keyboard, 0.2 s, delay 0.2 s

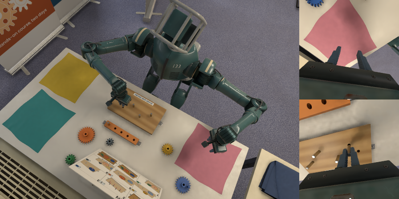R -106 1077 479, 1 100 0, -86 1 51, 11. L 383 1000 215, -1 100 0, -8 0 100, 50. Base. Camera 1955, 5 90 43, 100 -6 0

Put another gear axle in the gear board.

R> f1 x11
